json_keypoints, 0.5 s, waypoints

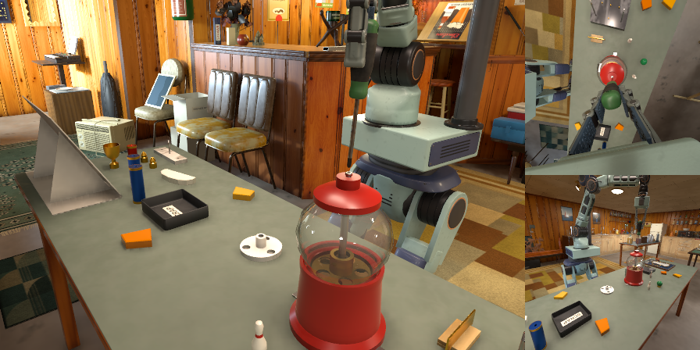R 458 277 455, 1 0 -100, 84 53 0, 30. Base. Camera 864 665 486, -51 -78 -36, -84 55 0
{"arm": {"points": [457.8, 277.5, 575.4, 437.2, 263.8, 455.3, 479.7, 290.7, 455.5]}, "base": [0.0, 0.0, 0.000]}

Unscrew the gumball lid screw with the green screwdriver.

{"arm": {"points": [457.8, 275.3, 576.4, 449.5, 279.9, 456.3, 466.5, 269.3, 456.4]}, "base": [-0.1, 0.0, 0.000]}
